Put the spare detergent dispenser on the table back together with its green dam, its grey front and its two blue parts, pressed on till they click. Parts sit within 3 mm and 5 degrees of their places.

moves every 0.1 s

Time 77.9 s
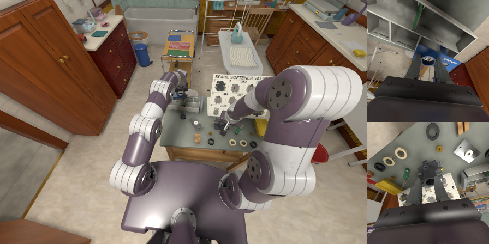C558 R566652340513594532407500537032e556538284 L499671419496595532401500489036e483589338

L499501499
hold
hold
L500499499
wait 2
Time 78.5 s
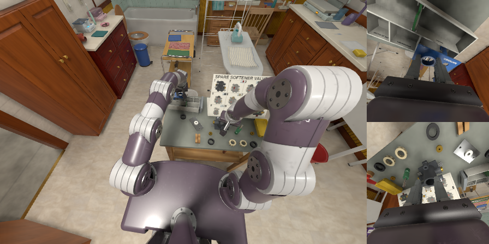C558 R566652340513594532407500537032e556538284 L499671419496595532401500489036e483589339

L499503498
L498507497501500499500
L498510497
L499510498
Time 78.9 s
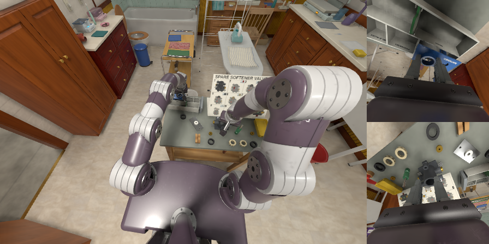C558 R566652340513594532407500537032e556538284 L498675418497594533401501489036e483590339

L500511499
L500513499
L500512500
L500510500
